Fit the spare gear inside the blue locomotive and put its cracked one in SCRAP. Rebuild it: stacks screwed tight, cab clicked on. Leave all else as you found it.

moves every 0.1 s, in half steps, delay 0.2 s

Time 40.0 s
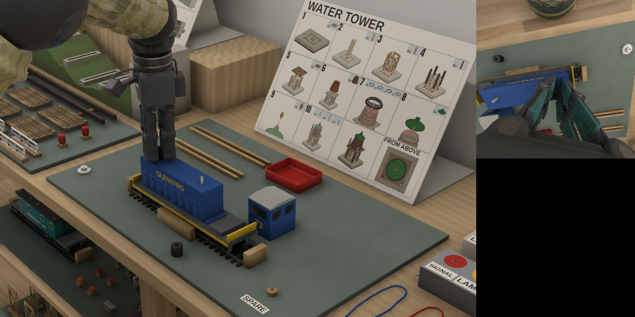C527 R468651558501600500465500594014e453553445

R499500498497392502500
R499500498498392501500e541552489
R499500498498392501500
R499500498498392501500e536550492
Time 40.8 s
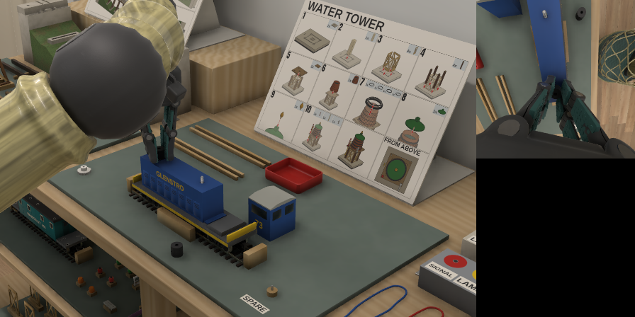C527 R468650558500600500408500460014e472574439

R499500498498392501500e522542500
R499500498498392501500
R499500498498392501500e520542501
R499500498498392501500
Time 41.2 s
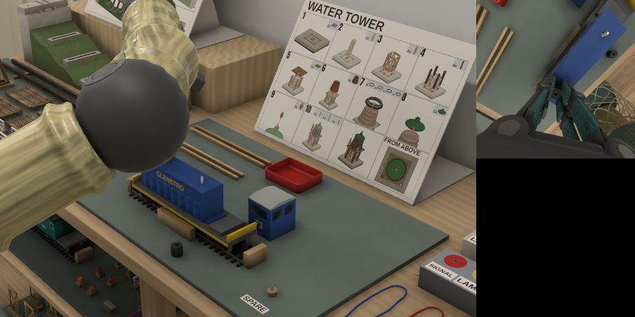C527 R468650558501600500465500406014e477583438

R499500498498392501500e516540501
R499500498497392499500e515540504
R499500498497394499500
R499500498497396499500e511530505
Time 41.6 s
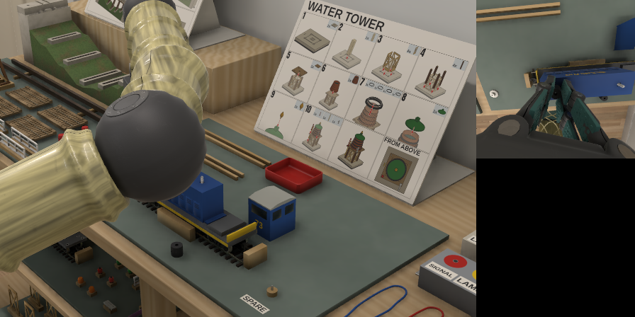C527 R468650558501600501544500410014e481592438

R499500498497396499500
R499500498497400499500e508530509
R499498498497432499500
R499500498497472499500
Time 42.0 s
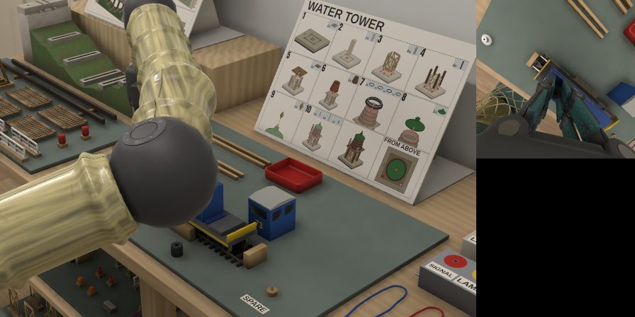C527 R468650558500600501595500468014e483599438

hold
hold
R500500500500500500500
hold
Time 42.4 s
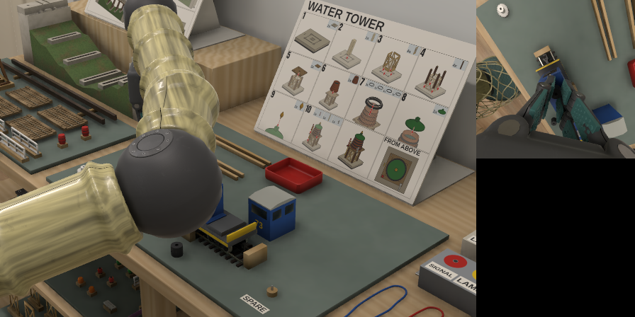C527 R468650558500600501600500498014e484602438

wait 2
R500500500500502500514
R499498498
hold
R498498501499500498500
